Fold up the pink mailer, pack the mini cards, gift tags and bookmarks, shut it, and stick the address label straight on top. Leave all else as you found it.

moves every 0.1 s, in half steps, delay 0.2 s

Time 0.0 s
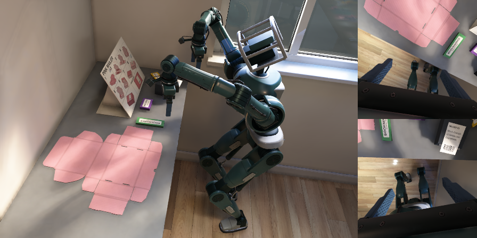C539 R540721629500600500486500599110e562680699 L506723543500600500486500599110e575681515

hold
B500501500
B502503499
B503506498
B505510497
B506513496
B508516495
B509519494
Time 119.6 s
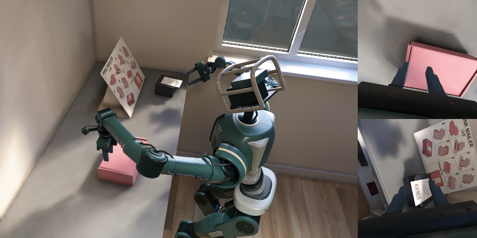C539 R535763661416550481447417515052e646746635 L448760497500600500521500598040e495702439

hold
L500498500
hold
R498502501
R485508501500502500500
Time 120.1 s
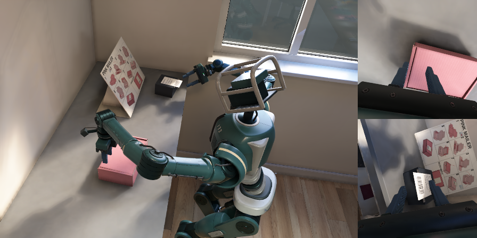C539 R534770665414544474452413513052e643742638 L448760496500600500520500598040e495702438

R473514503500504500500
R468510506
R469504508
R469500508
R471500508
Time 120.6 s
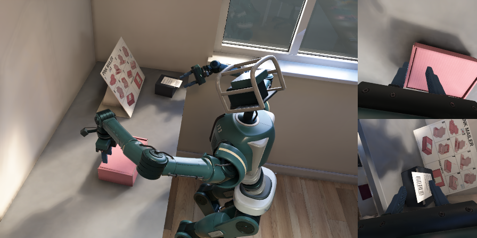C539 R529772666413544476452413514052e639739640 L448760496500600500520500598040e495702438

R482500504
hold
hold
R500500500500500500460
R500500500500500500460
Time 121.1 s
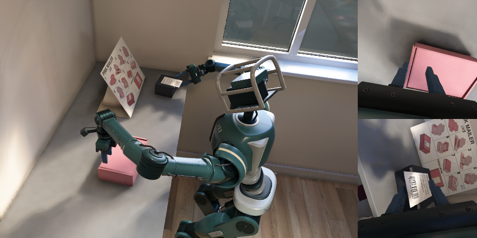C539 R523772668413544476452413514052e633733643 L447760496500600500520500598040e495702438

R500500500500500500460
R500500500500500500462
hold
hold
hold
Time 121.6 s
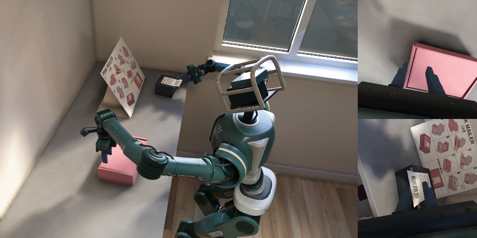C539 R523772668414544476452413514020e634733643 L448760496500600500520500598040e495702438

hold
R500498500
hold
hold
hold
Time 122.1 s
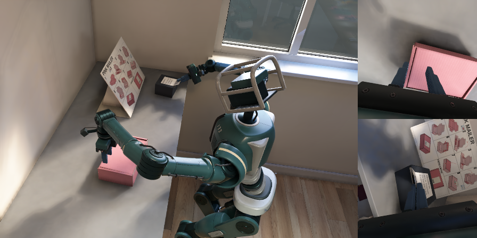C539 R523772668414544476452413514000e633733643 L448760496500600500520500598040e495702438

R504476499
R508452497
R513440496
R514438491
R515440476
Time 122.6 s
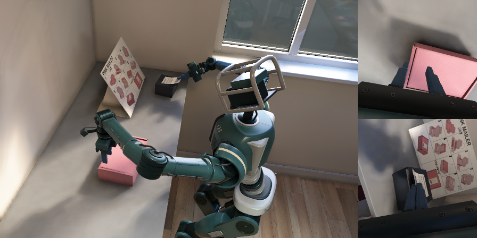C539 R524767667413544476452413514000e635734642 L447760496500600500520500598040e495702438

R511442458
R494464437499498498500
R473488420
R463500413
R462500411499498498500
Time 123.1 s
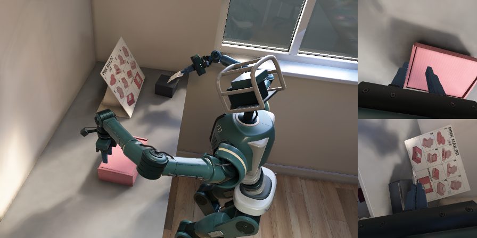C539 R526752661413544476452413514000e640738640 L448760496500600500520500598040e495702438

R465502413
R463502413499498498500
R463502413
R463502413499498498500
R465502413
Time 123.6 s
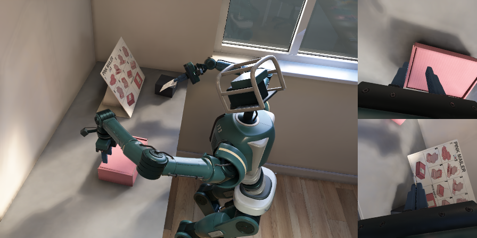C539 R515752634415546475450414513000e636734642 L448760496500600500520500598040e495702438

R465502413497498499500
R463502413
R463502413499498498500
R465502413
R463502413499498498500
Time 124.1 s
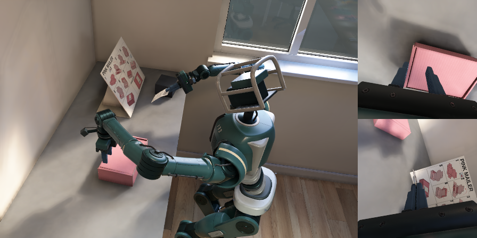C539 R505752610416547473449415513000e623725645 L448760496500600500520500598040e495702438

R463502415e414464495
R463502415499500498500
R463500413499498498500
R463502415
R463502415
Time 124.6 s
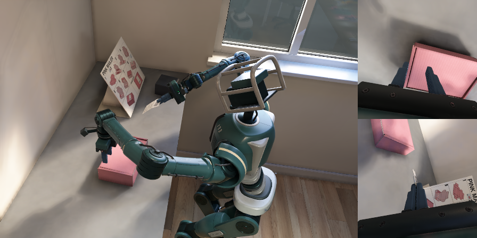C539 R494753586417548472447416512000e600715645 L448760496500600500520500598040e495702438

R463500415497500499500
R463500415499498498500e410488458
R463502415499498498500e415488453
R463500413e418492449
R465500413499498498500
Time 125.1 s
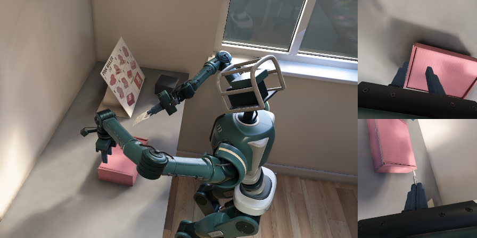C539 R483753562418549471446417512000e574713637 L448760496500600500520500598040e495702438

R463502415
R463502415
R463502413499498498500
R463500413e444496426
R463500415500498500500e449496424
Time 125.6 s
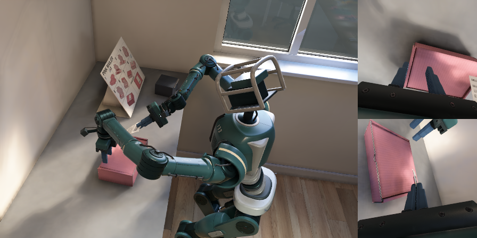C539 R473753538419550470445417512000e552712620 L448760496500600500520500598040e495702438

R467500420500498500500e457500428
R479500450
hold
hold
hold
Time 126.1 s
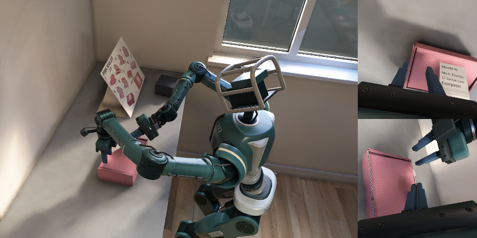C539 R464754517420551468444418511000e540711601 L447760496500600500520500598040e495702438

R496514506500498500500
R494528508500496500500
R503532508
R513530502500498500500 L499500503
R518528498 L501504515
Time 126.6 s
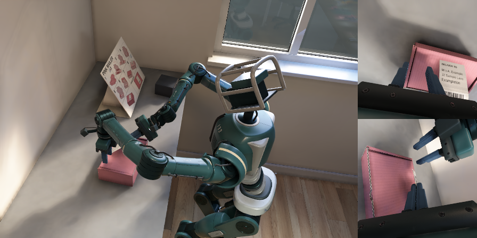C539 R463756518420551467444418510000e540714602 L448760496500600500520500598040e495702438

R516524497 L501506527500502500500
R512522498 L501508534
R508518497 L501508535
R506514498 L503510535
R504512499 L506510536
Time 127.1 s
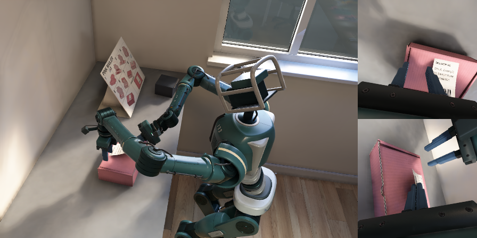C539 R467764518421551466444418510000e539719604 L448761501500600500520500598040e494702442

R504512501 L508508535
R504512501 L508508535
R502510499 L508510535
R502510499 L508510531
R502510499 L507512527
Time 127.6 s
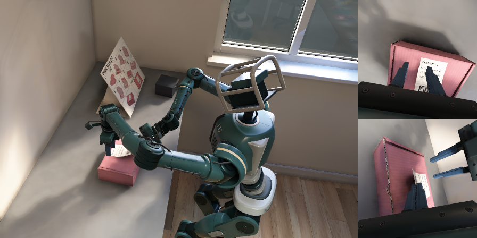C539 R468767518421551466444418510000e539722604 L449763511500600499520501598040e491703449

R502510499 L506514525
R500510500 L506514525500502500500e498498520
R500510500 L506514523
L503520514
L501528502
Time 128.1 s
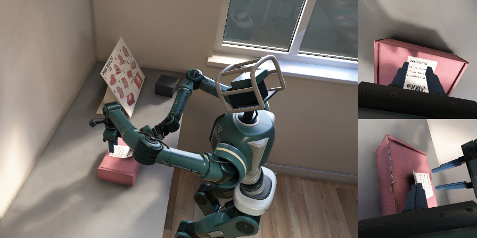C539 R469770518421551466444418510000e539724604 L451767518500600499521501598040e490703455

L500528500
L500522500
L500512500
hold
hold
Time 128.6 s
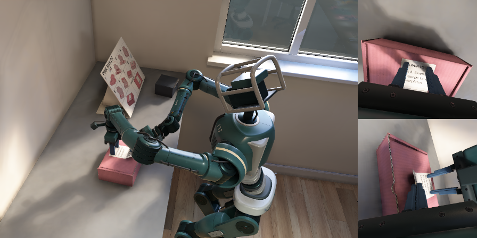C539 R469771518421551466444418510000e539724604 L451773520500600500521500598039e489705457

R500500500500500500510
R500500500500500500509
hold
hold
R505494503499502496505
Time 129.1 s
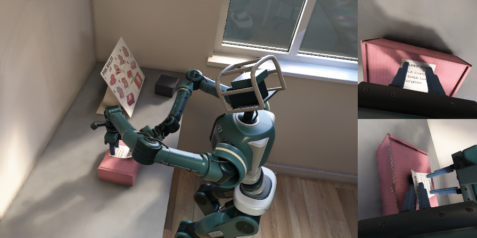C539 R469771518421550466444418510009e539724604 L451773520500600500521500598039e489705457

R515482508499502490500e508468506
R529476511497502486500e514456510
R541478509497504486500e515464512
R546494499501504497495
R549516484505502515500
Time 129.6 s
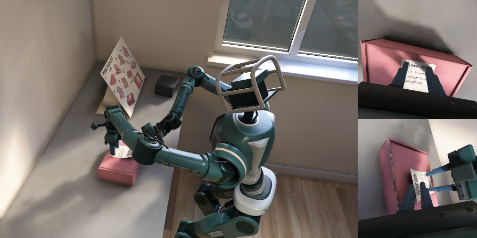C539 R473767519423555467439422512014e540719606 L452773520500600500521500598039e489706457

R541536478504502526491
R525546481505500528500
R509548489504500524500
R493542498503500516500
R488528502501500508500 L508508497
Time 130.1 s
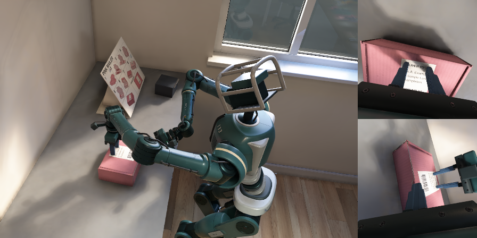C539 R483771516417547470448415511000e538726604 L452773520500600500521500598039e489706457

R492514503 L520510496
L531510492
L535512491
L537512490e506490485
L539510489
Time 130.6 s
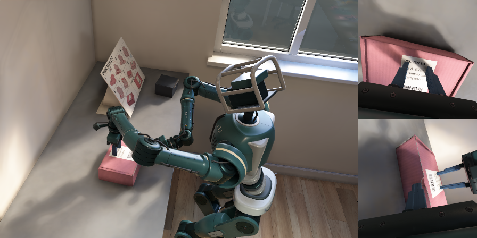C539 R483779516413538470457410510000e537733603 L454773520499600501521500598040e490705454

L539510491
L537510492
L539510491
L539510489
L537510490
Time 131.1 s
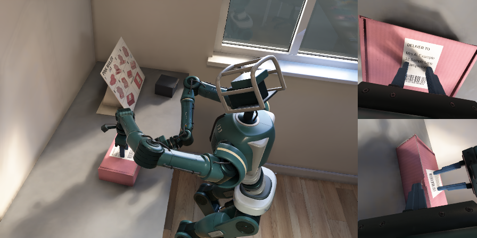C539 R483779516413539470457410509000e537733603 L463773518498600501521500598040e491702450

L537510490
L529510492
L517510494
L509510497
hold
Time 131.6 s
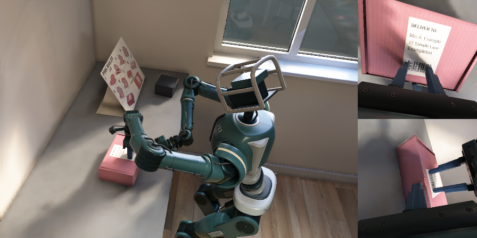C539 R483779516413539470457410509000e537733603 L471774516498600501521500598040e493701446

hold
R512478517499504498513e506476513 L505480496499500496506e506488500
R525456536496510495527e516460528 L504452492499500496514e513478494
R528454552489522485500 L496434476
R523464562483536474528 L491438453500500500508
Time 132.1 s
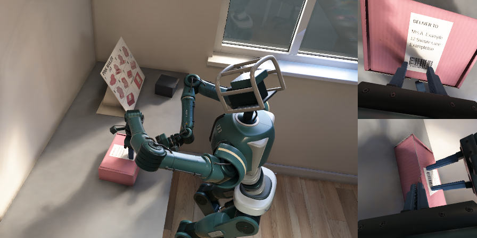C539 R485776518413540472456411511008e538731604 L473771515500600500521500598048e493700445

R519468563479544469500 L489446434
R520468565478548467522 L487450424500500500507
R518468568478548467500e517476520 L487452422e530500444
R518470566479546469517 L485452425497500499507
R518470568479546469500 L485452425
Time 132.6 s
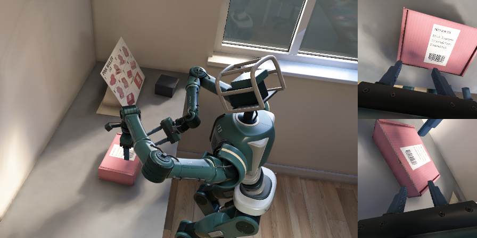C539 R490766534417556492446426540048e543724612 L471756502500600501521499598068e500698432

R517470564479544469500 L487456429
R510482537487528481500 L494474456
L497492486
hold
R500500500
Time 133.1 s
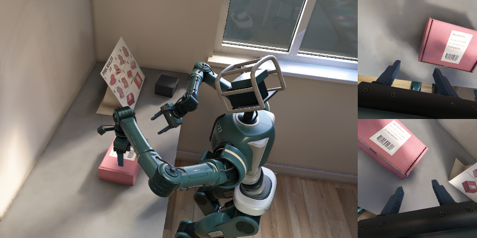C539 R495758550435575509452450572065e548720618 L467745483500600500521500598075e506700421

hold
R500500500
hold
hold
hold
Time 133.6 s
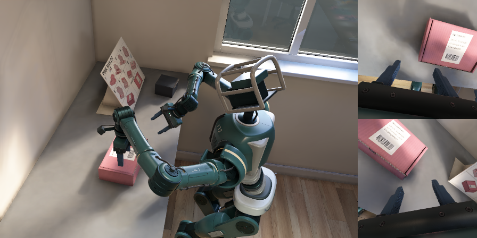C539 R494758550435575509452450572065e548720617 L467745484500600500521500598075e506700421

hold
hold
hold
hold
hold
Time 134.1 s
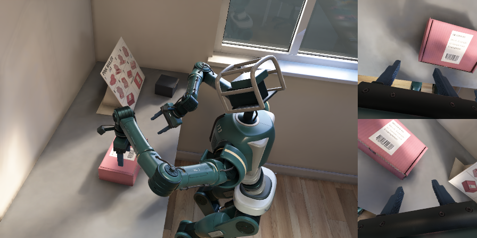C539 R494758550435575509452450572065e548720617 L467745484500600500521500598075e506700421

done
